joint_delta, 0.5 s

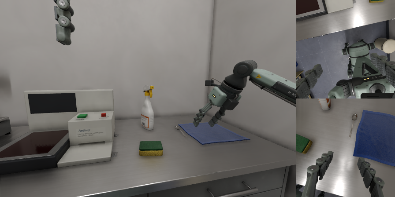R joints 90 68 -57 102 -94 93 -149, 592 -353 128, 51 12 -85, 5 -99 -11, 66. L joints 162 27 -115 78 -31 115 -130, 385 132 360, 0 0 -100, 0 -100 0, 116. Torso joints 294. Camera 159 -19 303, 97 -20 -15, -21 -98 0

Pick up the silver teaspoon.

R504355438323374465449475 L500499500498501501500500
